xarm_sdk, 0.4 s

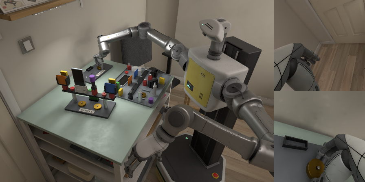R 522 -735 33, -1 -1 -100, 17 -99 1, 43, tips 14 20 134, 26 80 135, 6 79 135, -11 46 60. L 604 338 233, 0 0 -100, -100 0 0, 104, tips 9 10 133, 25 -112 135, 6 -113 135, -11 -113 131. Base. Camera 783 703 872, -30 -73 -61, -92 38 0
right.set_servo_cartesian([522.3, -735.1, 32.8, 179.5, 0.8, 9.5])
right.set_gripper_position(353)
right.move_thumb(13.6, 20.2, 134.2)
right.move_index(26.1, 80.0, 135.3)
right.move_middle(6.3, 78.9, 135.4)
right.move_ring(-10.8, 46.3, 60.1)
left.set_servo_cartesian([603.9, 338.0, 233.2, 179.9, 0.1, -90.0])
left.set_gripper_position(850)
left.move_thumb(8.8, 9.9, 133.1)
left.move_index(24.9, -112.4, 134.9)
left.move_middle(6.5, -112.6, 135.3)
left.move_ring(-11.3, -113.2, 131.3)
base.move(0.0, 0.0, 0.0)

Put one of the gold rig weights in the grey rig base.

right.set_servo_cartesian([522.1, -734.7, 33.0, 179.4, 0.7, 9.5])
right.set_gripper_position(484)
right.move_thumb(12.4, 11.7, 133.8)
right.move_index(25.5, 89.4, 135.4)
right.move_middle(6.3, 89.0, 135.6)
right.move_ring(-10.8, 45.3, 64.6)
left.set_servo_cartesian([603.7, 338.2, 233.1, 179.9, 0.1, -90.0])
base.move(0.0, -0.1, 0.0)
